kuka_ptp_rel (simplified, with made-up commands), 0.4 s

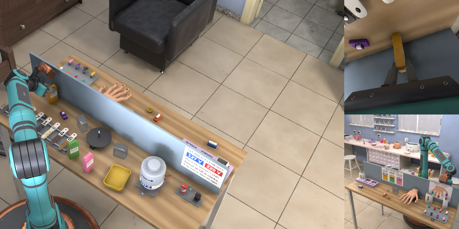R joints -53 -13 124 -51 55 87, 488 327 96, 71 -12 -70, 16 99 0, 22. Base. Camera -483 -758 1583, 61 27 -75, 53 -84 13

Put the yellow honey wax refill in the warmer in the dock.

PTP_REL {A1 -0.03, A2 -0.45, A3 -1.15, A4 0.81, A5 1.04, A6 -1.45}
GRIP(16.7)
